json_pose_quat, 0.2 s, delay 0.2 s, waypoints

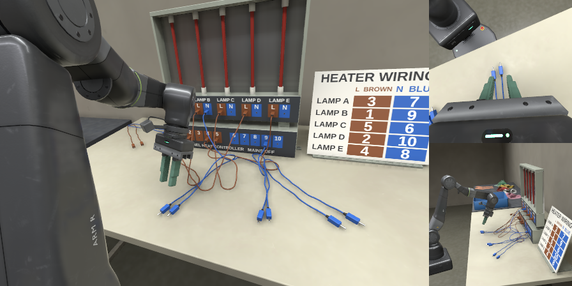R 503 7 92, -34 25 -91, 59 80 0, 27. Base. Camera 45 -176 430, 89 8 -45, 5 -99 -9
{"arm": {"position": [0.503, 0.007, 0.092], "rotation": [0.204, -0.306, -0.927, -0.068], "gripper": 0.027}, "base": [0.000, 0.000, 0.000]}

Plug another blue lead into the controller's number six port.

{"arm": {"position": [0.492, 0.016, 0.076], "rotation": [0.207, -0.278, -0.936, -0.061]}}
